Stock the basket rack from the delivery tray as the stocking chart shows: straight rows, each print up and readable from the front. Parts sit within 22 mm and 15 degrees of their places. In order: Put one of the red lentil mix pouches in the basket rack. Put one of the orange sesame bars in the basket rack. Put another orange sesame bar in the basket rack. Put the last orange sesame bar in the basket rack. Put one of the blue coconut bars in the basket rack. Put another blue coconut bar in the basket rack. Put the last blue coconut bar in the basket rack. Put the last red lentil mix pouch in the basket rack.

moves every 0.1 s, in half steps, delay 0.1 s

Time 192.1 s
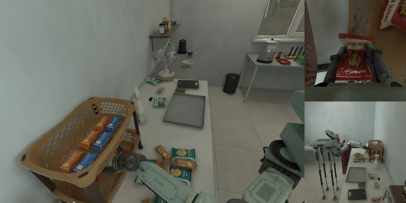C534 R419650346411537525540591509052e548622279

R480518496530482486500
R487518495532482484500
R489518494532482484500
R493516496531482486500
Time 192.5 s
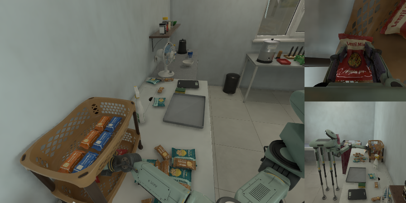C534 R415655346412542523548581534052e544627282

R495514493531482486500
R500516492530482484500
R502514492530482484500
R503514495530482484500
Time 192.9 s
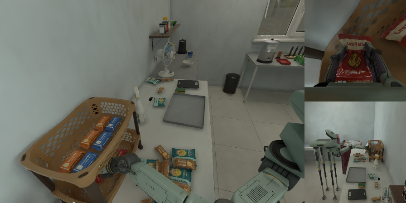C534 R414658344414547521550565557052e543632283

R504514493530482484500
R506514493530482482500
R508514491528484481500
R508512493528484481500
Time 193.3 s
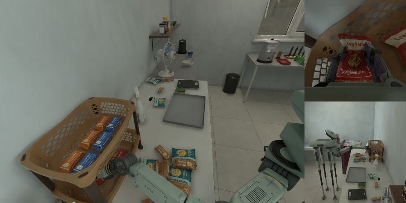C534 R415661343417552521548545575052e542635283

R510512492527482479500
R511512494527482477500
R511512494527482479500
R514514493525482479500
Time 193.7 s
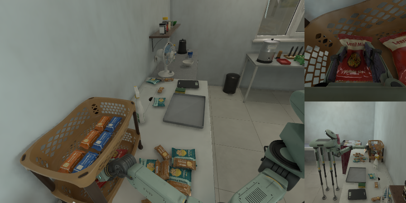C534 R417663342423559523543522588052e542636283

R514514491523482476500
R516514491523480476500
R516514493521480476500
R511510496513488484500
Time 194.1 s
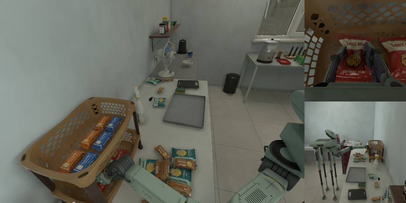C534 R420666340430567524532499595052e542637283

hold
hold
hold
hold
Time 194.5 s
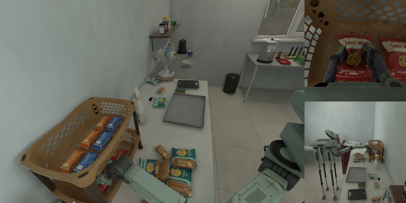C534 R421667339433570525526491596052e541638283

hold
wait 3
R500500500500500500540
R500500500500500500540
R500502500500500500540
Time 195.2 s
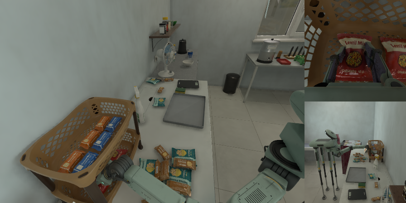C534 R421668339433570525526492596056e541638283

R500502500500500500540
R500500500500500500540
R500498500500500500540
hold
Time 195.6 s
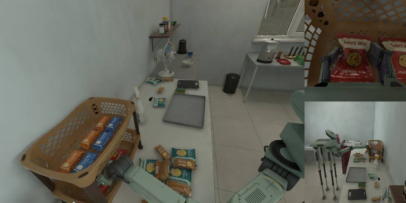C534 R421668339433570525526492596087e541638283

hold
hold
hold
R498500502500502502500
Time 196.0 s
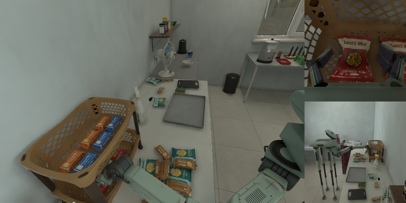C534 R421668339433570525526492596114e541638283

R491494504494510511500
R484490509485518521500
R483486515480522527500
R482486517480522527500
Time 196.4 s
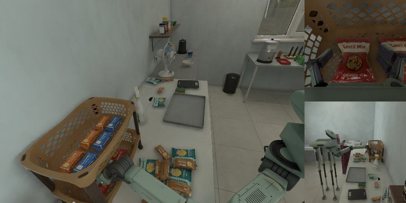C534 R419666341429565526535501594114e542638283

R484484517480520527500
R484484517478522526500
R488484518478522526500
R488484516479520524500
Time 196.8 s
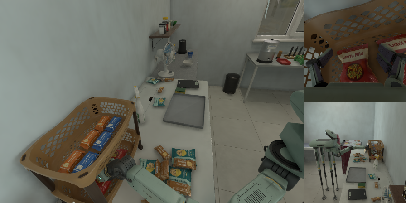C534 R415663344422556528547522586114e542639283

R492486517477520524500
R492484517477520524500
R495482515477520524500
R497482516477520524500
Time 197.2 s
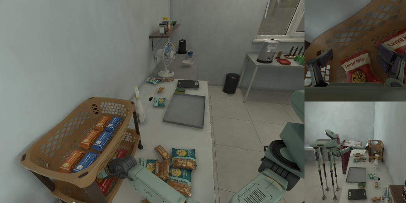C534 R414660348418547531553544573114e542639283

R499482516477520524500
R501482515475520521460
R503480513475520521460
R507480514473518523460
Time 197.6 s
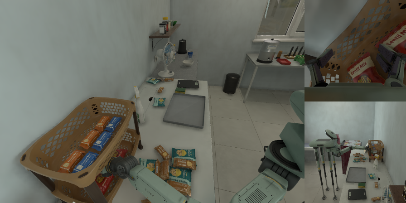C534 R414656351415540535553564555113e542638282

R508484512473518521460
R510484512473518521460e508478493
R512484509474518519460
R517486508471518521462
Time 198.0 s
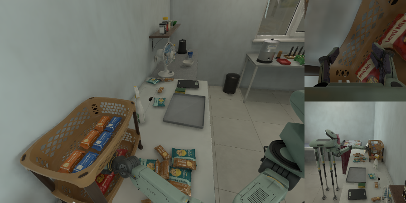C534 R415653353415534539548581535082e543635281

R518486502469516520500
R520488500470516518500
R523486499472516517500
R525486497474514517500
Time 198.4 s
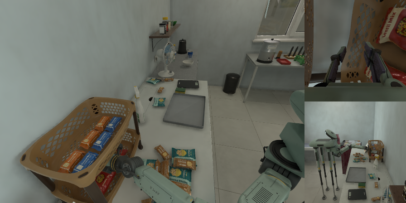C534 R419650354415531542539592511049e546630278

R529486496477512514500
R532486494479510512500
R535486491486506507500
R535486491493504505500
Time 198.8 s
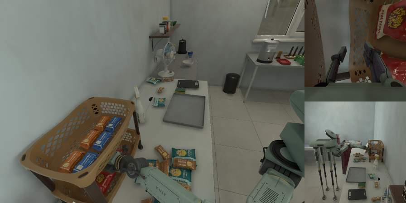C534 R425647353415530544530595493049e550625274

R533486488500502502500
R533488487506498499500
R533490487513494495500
R531488488519492490500
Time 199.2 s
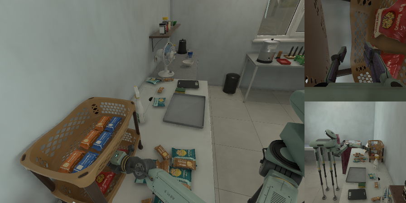C534 R432644350415529544529595494049e555624269

R527488487525488487500
R523490488530486486500e512526480
R519492490534486485500
R517492489534486485500
